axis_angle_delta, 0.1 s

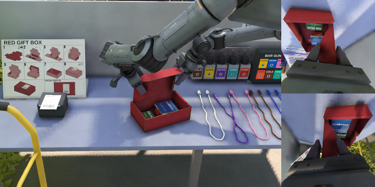R 352 -150 168, 44 30 -84, -81 54 -23, 52. L 456 1 169, -15 -52 -84, 77 -59 23, 52. Base. Camera -160 1140 997, 39 -73 -56, -87 -49 2

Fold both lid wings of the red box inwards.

right position: 0.0 0.0 0.0; rotation: 0.12 -0.93 -0.35 0.1
left position: 0.0 0.0 0.0; rotation: -0.50 0.42 0.76 0.1
